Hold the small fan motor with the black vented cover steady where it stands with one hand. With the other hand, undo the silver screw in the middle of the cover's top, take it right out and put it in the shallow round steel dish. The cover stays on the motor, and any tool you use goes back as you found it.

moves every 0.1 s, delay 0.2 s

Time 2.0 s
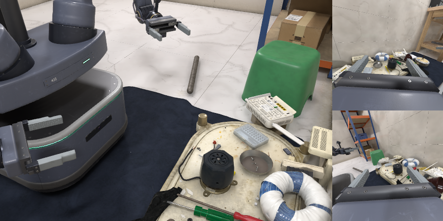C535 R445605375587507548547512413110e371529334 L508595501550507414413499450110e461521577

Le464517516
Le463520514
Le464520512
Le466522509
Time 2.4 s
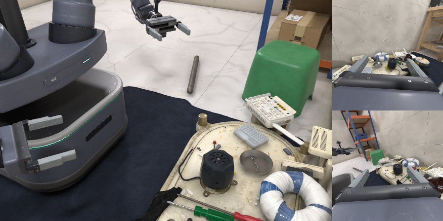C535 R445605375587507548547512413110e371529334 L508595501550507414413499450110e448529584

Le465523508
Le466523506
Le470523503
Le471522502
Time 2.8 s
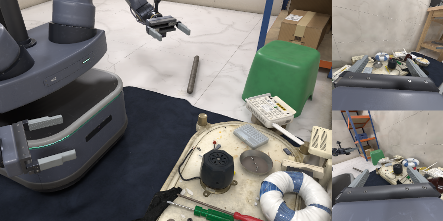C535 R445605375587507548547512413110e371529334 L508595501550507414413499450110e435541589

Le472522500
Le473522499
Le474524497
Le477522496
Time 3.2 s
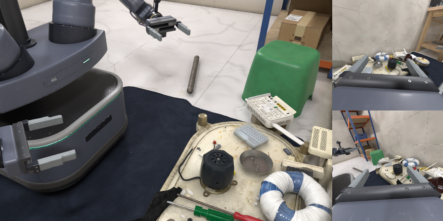C535 R445605375587507548547512413110e371529334 L508595501550507414413499450110e425552589

Le477522495
Le477523494
Le478525492
L500501500500500500460e479524491
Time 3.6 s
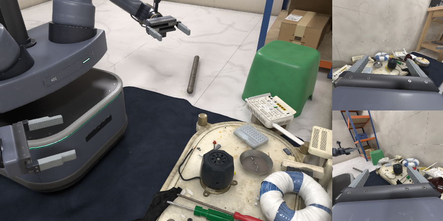C535 R445605375587507548547512413110e371529334 L508595501550507414413499450110e418563588

L502505497501500501460e485519493
L504511492502499502460
L507520484504498504500
L509529476506496505460
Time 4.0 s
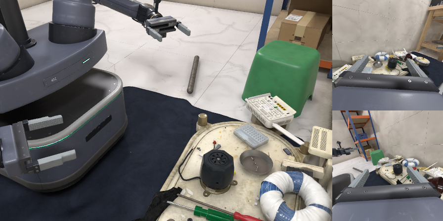C535 R445605375587507548547512413110e371529334 L509596500550508414414499450110e413573585

L512537468508495507460
L514542463510495508460
L514545462510495509466
L514546462510494509500
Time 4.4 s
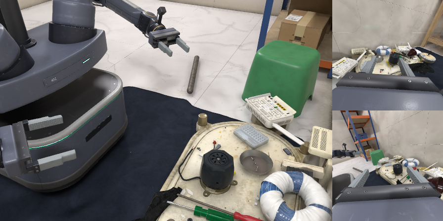C535 R445605375587507548547512413110e371529334 L513608489554521418417497444057e424575586

L514545462511494509500
L513543464511494508500
L513543465510494508500
L513544463510494509500e559508463
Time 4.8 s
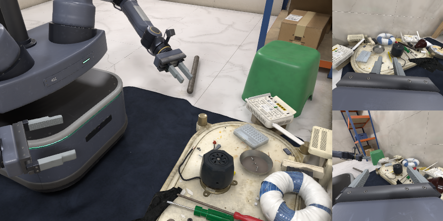C535 R445605375587507548547512413110e371529334 L519627472556540427422495437031e451578581

L514545461511494509500e559507455
L514546461511494509500e552509449
L513547461511494509500e545510445
L513546462511495509500
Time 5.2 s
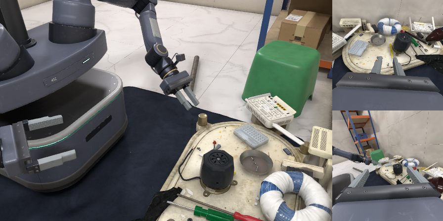C535 R445605375587507548547512413110e371529334 L525646456556557440429496430031e477583564

L512543464510495508500
L510537468509495507500
L508529475507496506500
L506520483504497504500
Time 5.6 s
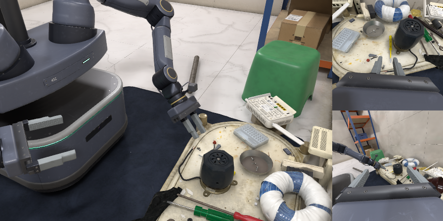C535 R445605375587507548547512413110e371529334 L530664440553571454435499424031e495588539

L504512491502498502500
L501506496501500501500
hold
hold
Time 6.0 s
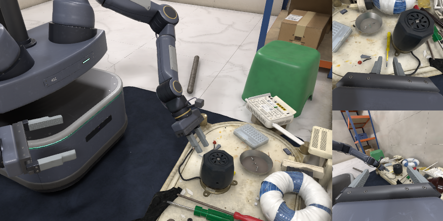C535 R445605375587507548547512413110e371529334 L532671433551576460438500422031e499590525

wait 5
L501503500
hold
L501503499
hold
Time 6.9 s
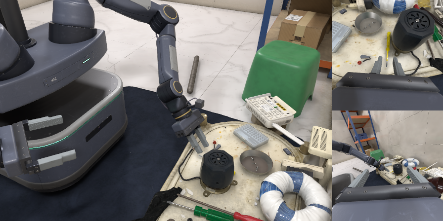C535 R445605375587507548547512413110e371529334 L532671433550576460437500422031e499590524

hold
L501503500
L503506498
L506510496
L510515492
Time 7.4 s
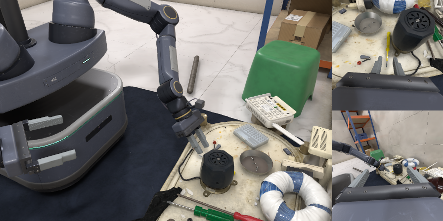C535 R445605375587507548547512413110e371529334 L533672433550576460437500422031e499590524

L512519491
L510519492
L508516494
L504511496
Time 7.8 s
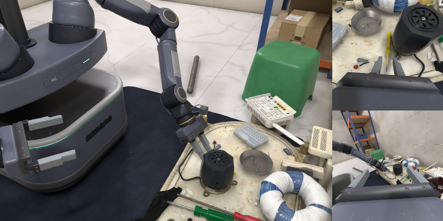C535 R445605375587507548547512413110e371529334 L536677430550577460437500422031e499592519

L502507498
hold
hold
L501504499
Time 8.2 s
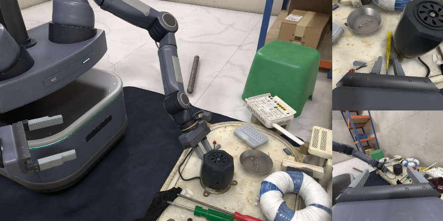C535 R445605375587507548547511413110e371529334 L538680429550576460437500422030e498594516

L501502499500500501470
hold
L501502499500500500500
hold
hold
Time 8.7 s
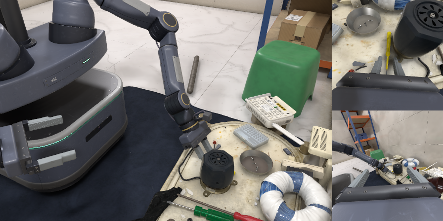C535 R445605375587507548547512413110e371529334 L538680429550577460437500422031e499594516

hold
hold
hold
R501502501500500500460 L500501500
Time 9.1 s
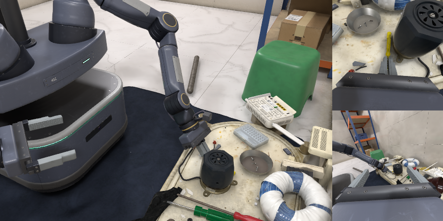C535 R445605375587507548547512413110e371529334 L538680429550577460437500422003e498594516

R505504503502500501460 L500497502
R510507506505500503460 L500491504
R519512511509500505500 L499482508
R527516516512500507460 L498473511
R533520519515499508460 L498468513
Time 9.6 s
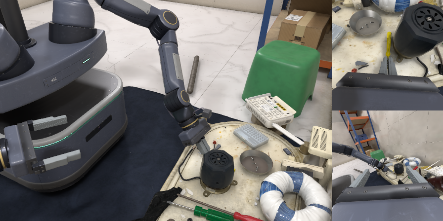C535 R448607377587507548547517413099e372531334 L538677430550577460437500422003e499592517

R537522521517499509463 L497466514
R537522521517500510500 L492468509498502499500
R536521521517500510500 L486471503497505497500
R536521521517500509500 L474472494494510495500
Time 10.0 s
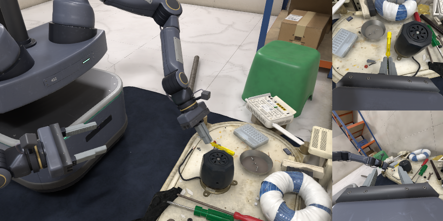C535 R462615385586505551544542421052e384542331 L536662436550576459437500422003e502583526

R535521520516500509500 L464475485491514493500
R534521520516500509500 L460477481490515492500
R535521520516500509500 L460480481491515492500
R536521520516500509500 L468485485493512493500
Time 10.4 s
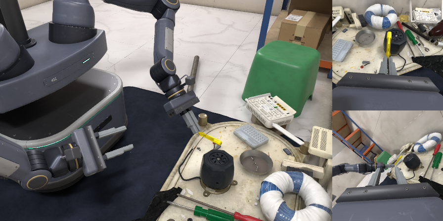C535 R477623394585504553537566435040e397555333 L524650432549567444425499433003e500580535

R535521520516500509500 L481492490495508496500
R536522521517500509500 L491497495
R537522521517500510500 L497501498499501500500
R535521520516500509500 L500502500
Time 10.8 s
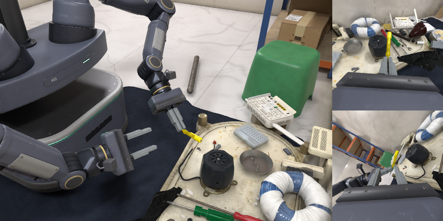C535 R493632403584502554527585454040e411567338 L512644426544558432416500446003e496585539

R530518518514500508500
R522514513510500506500
R514509507506500504500 L501502500
R507506503
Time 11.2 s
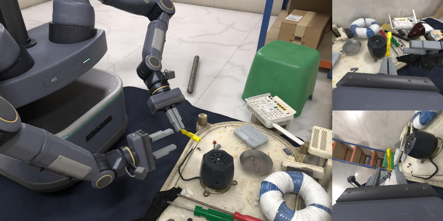C535 R506639412584500555516595475040e423578347 L512643426544558431416500446003e496585539

hold
hold
hold
hold
hold
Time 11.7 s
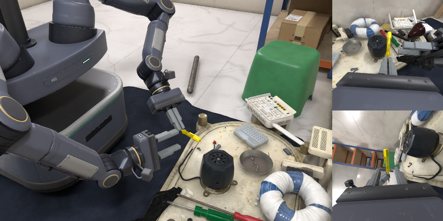C535 R509641413584500555514597478040e425580350 L512644426544558431416500446003e496585539

R501503499
hold
R501503500
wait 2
R506502503
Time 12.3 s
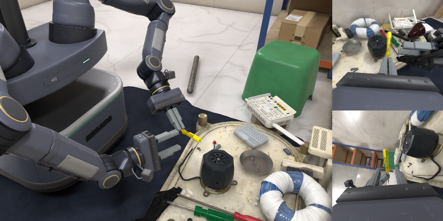C535 R509641413584500555514597478040e425580350 L512644426544558431416500446003e496585539

R512502507
R518501511
R521501514
R519501512
R514502508500501500460
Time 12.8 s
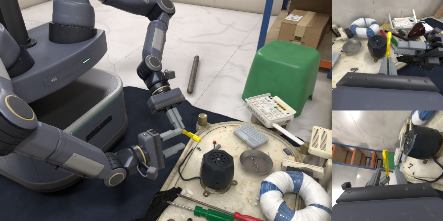C535 R513641416584500555514597478040e428581353 L512644426544558431416500446003e496585539

R508502504
R503502502
hold
hold
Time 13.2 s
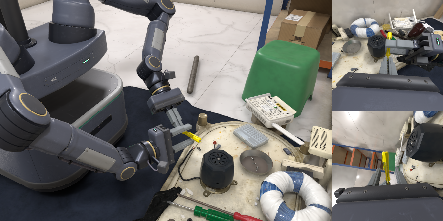C535 R519641420584500554514597478040e432583357 L512644426544558431416500446003e496585539

hold
L501502500500500500532
hold
hold
hold
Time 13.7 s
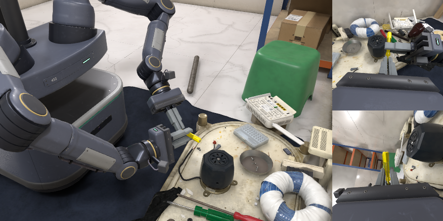C535 R519641420584500554514597478013e432583357 L512644426544558431416500446003e496585539

hold
hold
L499501500
L497498504
